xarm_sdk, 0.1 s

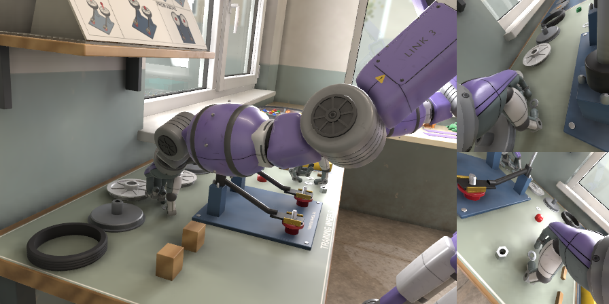R 305 -263 -4, 0 0 -100, 97 26 0, 19, tips 17 23 106, 17 71 107, 6 44 74, -10 41 66. L 569 95 -4, 0 0 -100, -71 71 0, 18, tips 17 -24 106, 17 -70 108, 6 -43 74, -10 -40 66. Base. Camera 231 756 349, 29 -92 -27, -94 -33 10
right.set_servo_cartesian([305.3, -263.4, -4.5, 179.9, -0.1, 105.1])
right.set_gripper_position(166)
right.move_thumb(16.7, 23.4, 106.3)
right.move_index(17.0, 70.5, 107.1)
right.move_middle(6.0, 43.8, 74.1)
right.move_ring(-9.5, 40.7, 66.3)
left.set_servo_cartesian([569.1, 95.4, -4.0, -179.9, 0.0, -135.0])
left.set_gripper_position(162)
left.move_thumb(16.7, -23.6, 106.3)
left.move_index(17.2, -70.5, 107.5)
left.move_middle(6.2, -43.3, 74.2)
left.move_ring(-10.0, -40.3, 66.3)
base.move(0.0, 0.0, 0.0)

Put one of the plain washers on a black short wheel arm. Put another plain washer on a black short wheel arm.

right.set_servo_cartesian([304.8, -263.6, -4.7, 179.9, 0.0, 105.1])
right.set_gripper_position(160)
right.move_thumb(16.8, 24.8, 106.3)
right.move_index(17.0, 69.6, 108.1)
right.move_middle(6.0, 43.8, 74.7)
right.move_ring(-9.5, 40.7, 66.4)
left.set_servo_cartesian([568.4, 95.0, -4.9, -179.9, 0.0, -135.0])
left.set_gripper_position(155)
left.move_thumb(17.2, -25.1, 106.3)
left.move_index(17.2, -69.6, 107.5)
left.move_middle(6.0, -43.4, 74.7)
left.move_ring(-10.0, -40.3, 66.8)
base.move(-0.3, -0.2, 0.0)
